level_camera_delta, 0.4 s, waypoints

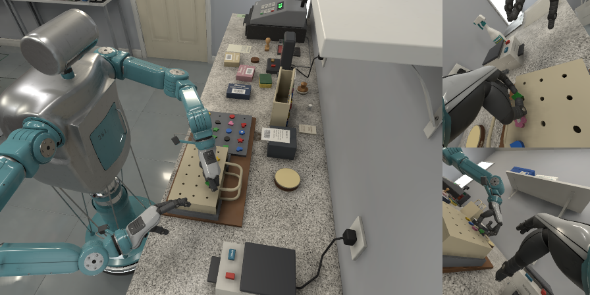R -132 705 408, 65 63 41, 52 -77 37, 96, tips 15 -12 123, 21 106 124, 4 106 125. L -38 761 564, 0 100 0, -42 0 91, 6, tips 18 -32 107, 18 -61 108, 7 -44 66. Base. Camera 859, 0 72 70, 100 0 0

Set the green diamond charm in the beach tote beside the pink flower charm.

R500500500 L500508500499506501494t500498499i501503499m500500500 B500500500
